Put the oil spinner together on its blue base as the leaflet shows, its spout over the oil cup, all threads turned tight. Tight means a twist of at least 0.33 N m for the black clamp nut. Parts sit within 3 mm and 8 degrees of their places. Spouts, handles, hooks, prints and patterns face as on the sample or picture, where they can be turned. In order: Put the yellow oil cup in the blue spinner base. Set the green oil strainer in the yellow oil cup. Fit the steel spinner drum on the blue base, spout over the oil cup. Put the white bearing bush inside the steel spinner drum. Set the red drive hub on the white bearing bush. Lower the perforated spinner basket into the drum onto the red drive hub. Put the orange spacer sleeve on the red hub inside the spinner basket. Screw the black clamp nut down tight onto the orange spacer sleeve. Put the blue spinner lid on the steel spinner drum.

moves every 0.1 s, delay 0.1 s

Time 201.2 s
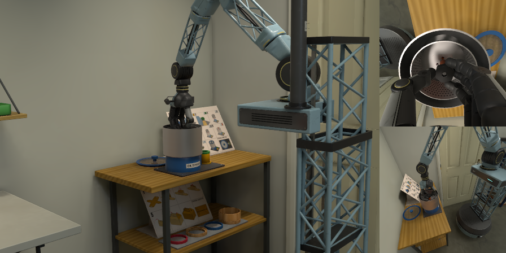C509 R490598827500600500458500591038t500473676i530514676m500534679r470516675e529440762

R499500502500554500500
R499500502500553500500
R499500502500553500500e478510478
R500500502500552500500
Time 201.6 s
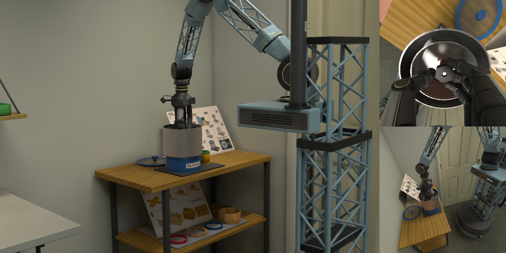C509 R489598827500600500533500595038t500473676i530514676m500534679r470516675e520443754

R500500503500552500500
R501500500500490500500
R501500500
hold
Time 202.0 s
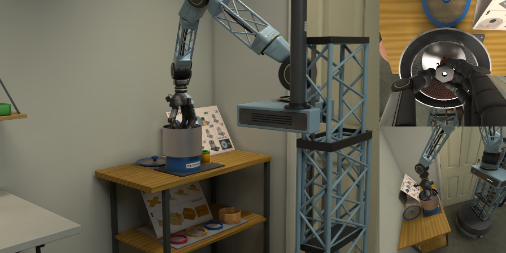C509 R488598827500600500560500580038t500473676i530515676m500535679r470516675e518444753

hold
hold
R502500501500502500500t500518493i500498499m500479494r500497499
R502500501500505500500t500525489i500494497m500475493r500493498
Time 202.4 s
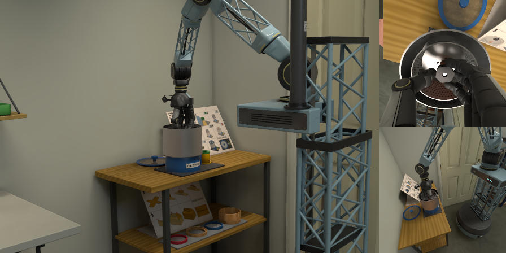C509 R488598827500600500552500586038t500473676i530514676m500535679r470516675e519444753

R501500501500509500500t500527488i500494497m500474492
R501500501500512500500t500528488m500473492r500492498
R501500501500514500500i500498500
R501500501499514500500r500492497
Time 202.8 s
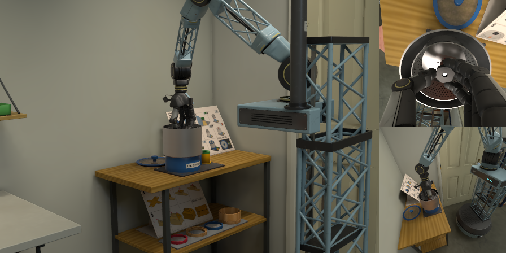C509 R488599827500600501562499578037t500474675i530510674m500535679r470515676e517445751

R501500502499512500500m500472491
R502500502500510500500
Ri500501500m500471491r500497498
hold
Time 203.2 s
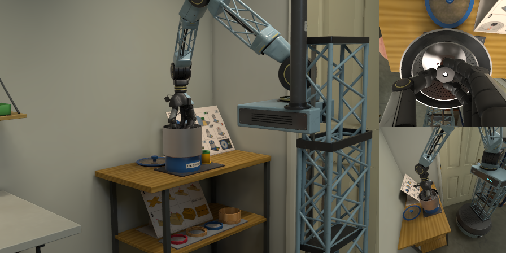C509 R488599827500600501572499570037t500475675i530509674m500535679r470512675e516446750

hold
R502499502t500514495m500485496r500498499
Rt500501500i500500501m500499500r500500501
Rt500499500m500501500
Ri500501500r500501500
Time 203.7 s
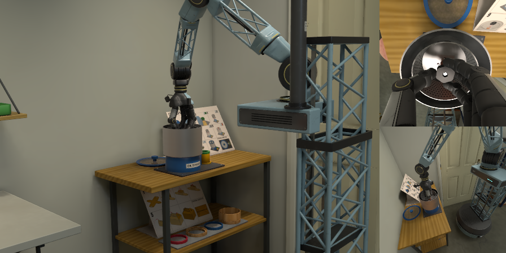C509 R488598827500600501572499569041t500472676i530508674m500537679r470512675e516446750

Rt500500499i500503500m500501500
Rt500500499i500504500m500501500r500502499
Rt500496499i500509501m500505499r500507500
Rt500491500i500519503m500506499r500519502
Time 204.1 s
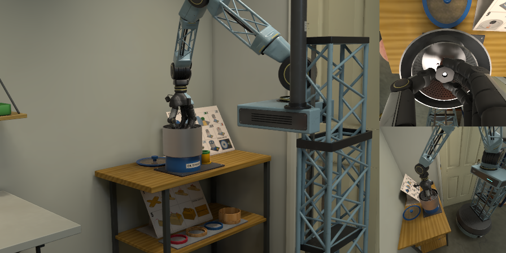C509 R488598827500600501573500568046t500470675i530512674m500539679r470515674e516446750

Rt500488500i500532504m500507499r500524503
R500499500i500526503m500503499r500524503
Rt500496501i500513502m500500499r500511502
Rt500500501i500502501m500498500r500502501
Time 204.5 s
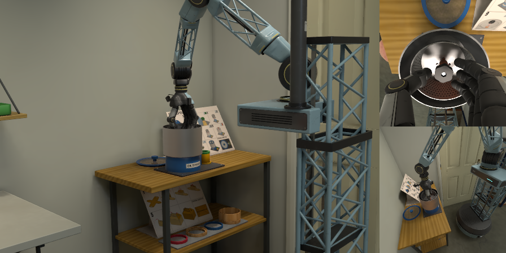C509 R488598827500600501573499568060t500460675i530538677m500543678r470538677e516446750

Rm500497500
Rm500497500
Rt500501500m500497500
R500496500499501501500m500497500
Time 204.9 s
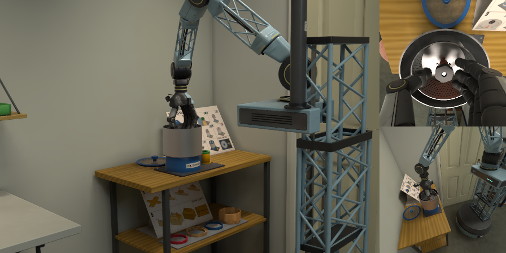C509 R488598827500600501573499568056t500461676i530536678m500540678r470536678e516446750

R499490500m500496500
R499480500
R499473500m500497500
R495470506
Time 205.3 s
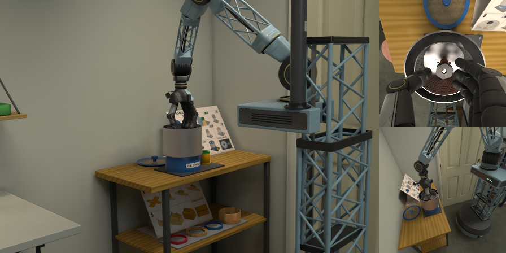C509 R488591827499600500574501567052t500461676i530536678m500537678r470536678e519442748

R491472515
R482478529e493509506
R474484539
R469492547
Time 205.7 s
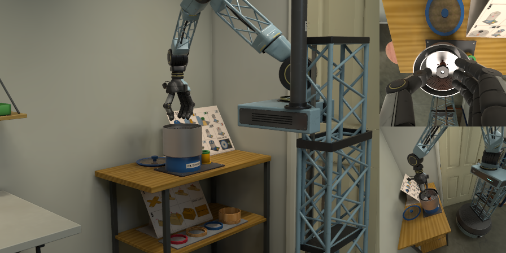C509 R481581837500600500574500567051t500461676i530536678m500536678r470536678e517444750

R467499549
R469511545
R471524538501501501500
R475537529501506501500
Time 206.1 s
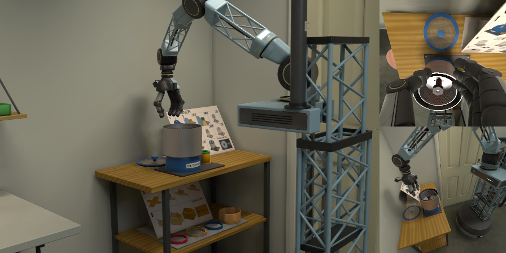C509 R468585856500600499574500567051t500462676i530536678m500536678r470536678e510460763

R478545521500512502500
R480547516499518503500
R482546513499521503500
R483546512500522503500
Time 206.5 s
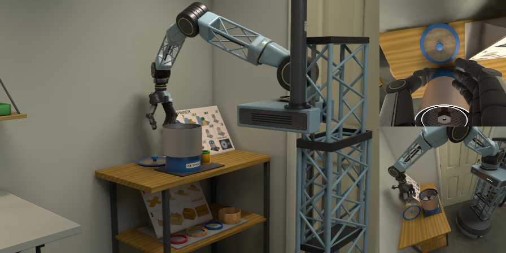C509 R460603863498600498587502549051t500462676i530536678m500536678r470536678e504478773

R482548511500520503500e487544512
R483547510500514502500
R486545508500508502500
R491536505
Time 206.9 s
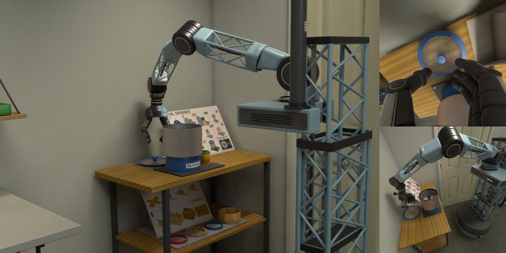C509 R453622867496600498595504530051t500462676i530536678m500536678r470536678e500495778

R496525503501501501500
R498514501
R500507499
hold
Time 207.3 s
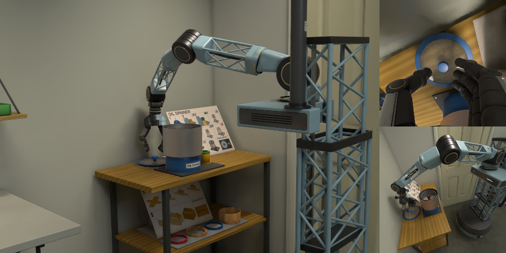C509 R452630868496600498596505529051t500462676i530536678m500536678r470536678e500501780

hold
R500500500
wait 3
R500502500
R500505500
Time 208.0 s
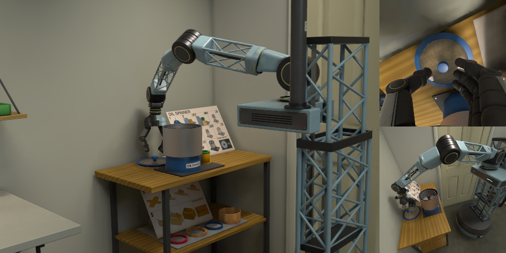C509 R452630868495600499596505529051t500462676i530536678m500536678r470536678e500501780

R501511499
R501515498
R500518499
R500517500
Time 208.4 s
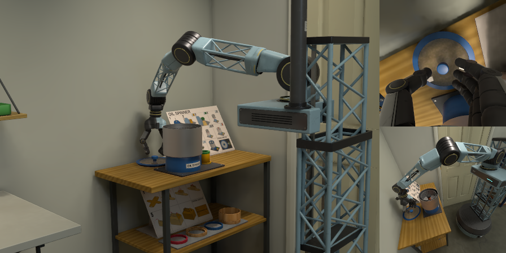C509 R452635867495600499596505529051t500462676i530536678m500536678r470536678e499504781

R500513500
R500506500
hold
hold
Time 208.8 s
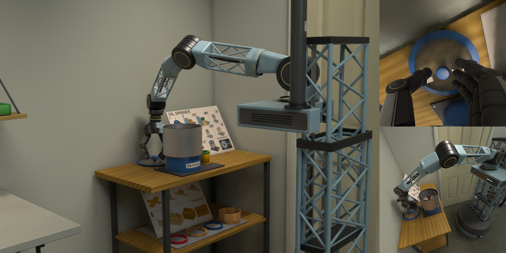C509 R452639867495600499596505529051t500462676i530536678m500536678r470536678e499507781

hold
R500500500
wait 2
R500501500t500504500i500497500m500497500r500497500
Rt500508500i500493500m500493500r500494500
R501501500t500511500i500490500m500490500r500490500
Rt500512500i500489500m500489500r500489500
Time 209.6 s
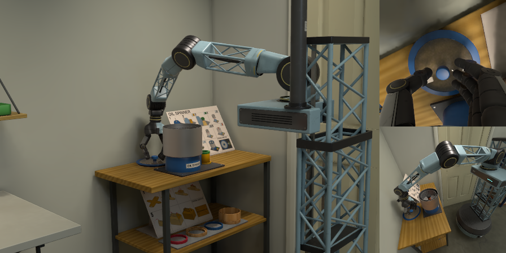C509 R452640867495600499596505529043t500466676i530532678m500532678r470533678e499507781

Rt500512500i500488500m500488500r500489500
Ri500488500m500488500r500489500
R500500500t500502499i500493500m500499499r500493500
Rt500508497i500500499m500495498r500500499
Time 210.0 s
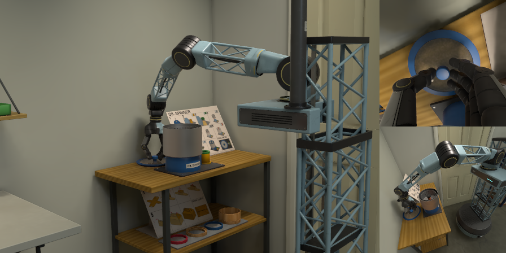C509 R452640867495600499596505529029t500473677i530519678m500525680r470520678e499507781

Rt500516494i500499498m500491496r500499498
R500500500t500521492i500496497m500487496r500496497
R500497500t500519492
R500492500t500518493i500495499m500483495r500495499
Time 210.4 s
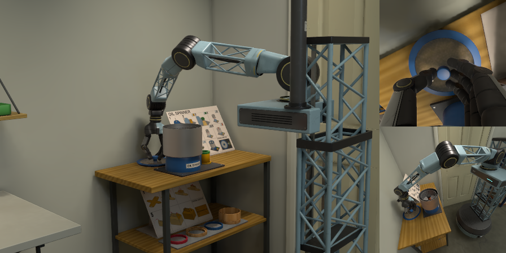C509 R452640867496600499596505529027t500478675i530515675m500528679r470516675e499507781

R500484500m500481495
R500477500t500515494m500480494
R500468500t500514495m500477493r500498500
R501460499e501475491
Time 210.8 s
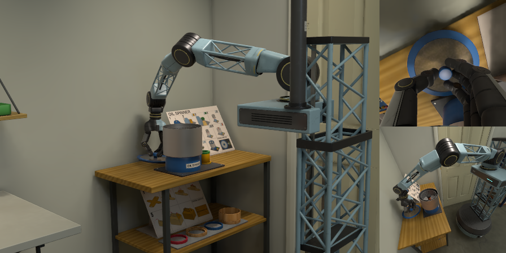C509 R452633867495600499596505529027t500480675i530513675m500530680r470513675e500501780

R501454499e502472489
R500451499e503472490
R501450499
R501449499i500499500m500476493
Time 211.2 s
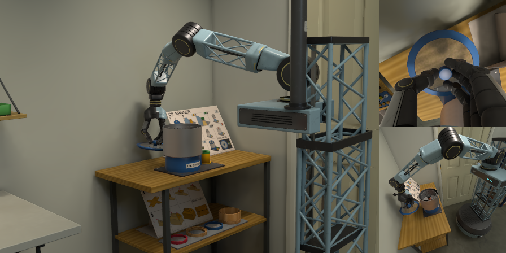C509 R452614867495600499596505529027t500480675i530512675m500530680r470512675e501489775

R501448498
R501447497
R502446495
R504446492
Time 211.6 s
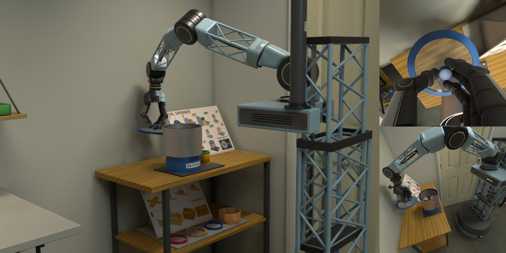C509 R453593866495600499596505529027t500480675i530512675m500530680r470512675e505476771

R507446485e509466480
R511448476e509462472
R517458463i500499500m500475492r500499500
R525470454
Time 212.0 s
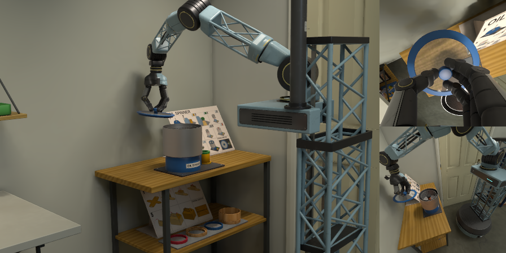C509 R456572859495600499596505529027t500480675i530512675m500530680r470512675e509459760

R534484451
R541494453
R548503458500500497500
R550510463500500495500e514476471
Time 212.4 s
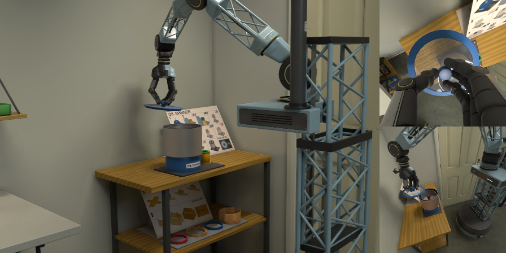C509 R470566840495600499595505529027t500480675i530511675m500530680r470511675e517442744

R545520470500499495500e507487479
R536527477501499496500
R523528486
R510523493500500498500
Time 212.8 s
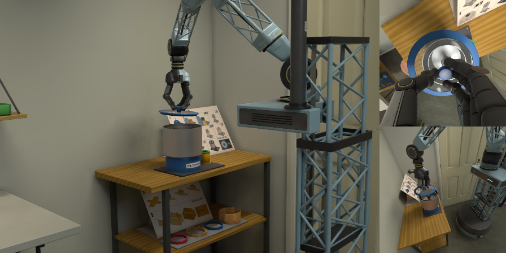C509 R487574828500600501595500530027t500480675i530511675m500530680r470511675e520438738

R502515498
R500508500
R501502500
Rt500513496m500474491
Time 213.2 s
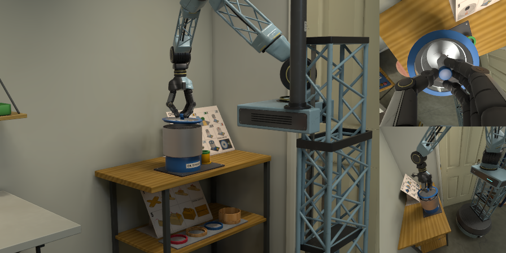C509 R488580827501600501595499530027t500480675i530511675m500530680r470511675e518440739

hold
hold
hold
R500501500500500499500
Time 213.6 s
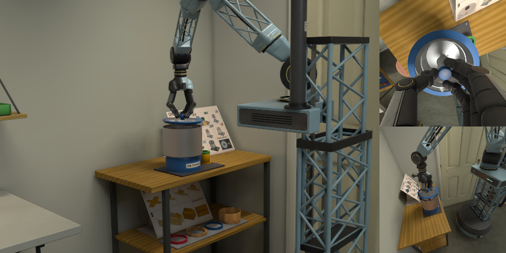C509 R488580827501600501595499530027t500479676i530511675m500529680r470511675e518440739

R499504500501500498500
R498507500502500498500
R498509500502500497500
R499507500
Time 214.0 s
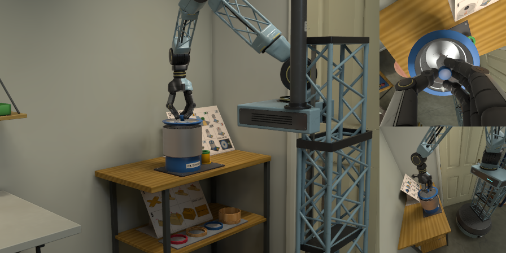C509 R488583827504600502595495530027t500479676i530511675m500529680r470511675e515443738

R499504501
hold
hold
hold
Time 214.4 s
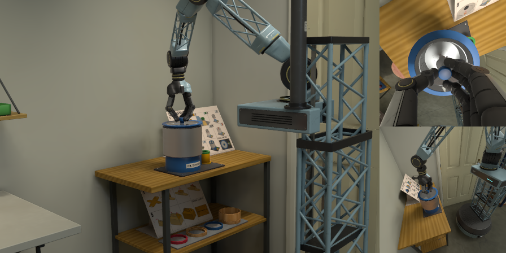C509 R488584827505600503595494530027t500479676i530511675m500529680r470511675e514444738

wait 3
R501502499500500502500
R501504499499500503500
R501503500i500499500m500473491r500499500
R500502500
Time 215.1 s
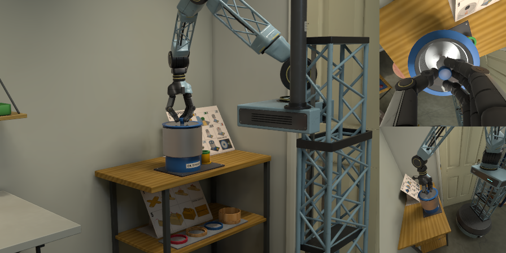C509 R488585827502600502595497530027t500479676i530511675m500529680r470511675e515443740

R500502499
R500502499
R501502500
R500502500
